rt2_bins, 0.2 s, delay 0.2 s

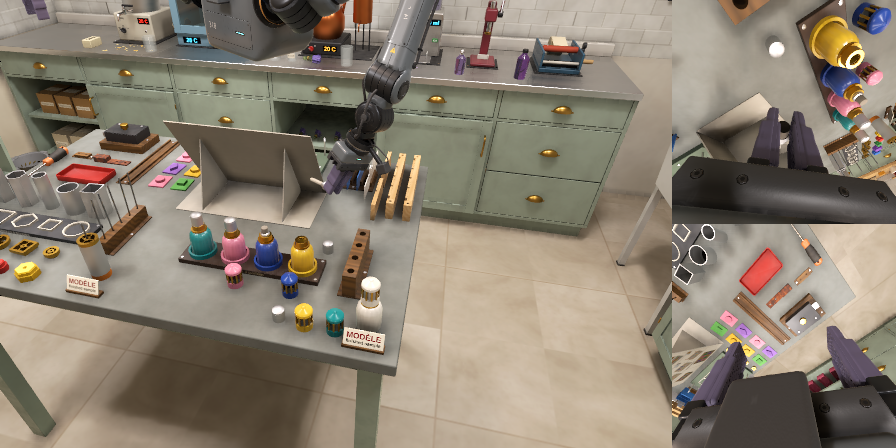R 425 -459 493, 0 0 -100, 0 -100 0, 94. L 123 450 178, 31 -33 -89, 93 -7 35, 15. Base. Camera 768 1131 751, -56 -58 -59, -72 69 0

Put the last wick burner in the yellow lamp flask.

0 128 128 128 128 128 128 0 144 132 130 149 93 87 230 128 128 128
